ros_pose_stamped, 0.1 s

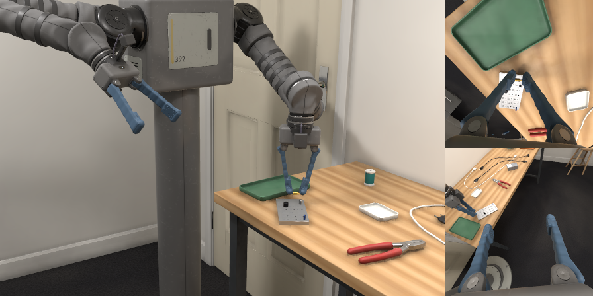R 460 -343 250, 71 30 -64, 41 -91 3, 124. L 543 11 37, 3 -5 -100, 66 75 -2, 16. Camera 1452 -921 522, -76 58 -28, 61 80 0
right_pose: {position: {x: 0.4605, y: -0.3431, z: 0.2502}, orientation: {x: -0.883, y: -0.194, z: -0.420, w: 0.076}}
right_gripper: {position: 0.1240}
left_pose: {position: {x: 0.5429, y: 0.0107, z: 0.0370}, orientation: {x: 0.352, y: 0.936, z: -0.020, w: 0.022}}
left_gripper: {position: 0.0160}

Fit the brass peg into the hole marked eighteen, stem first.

left_pose: {position: {x: 0.5435, y: 0.0114, z: 0.0281}, orientation: {x: 0.376, y: 0.926, z: -0.015, w: 0.013}}
left_gripper: {position: 0.0123}
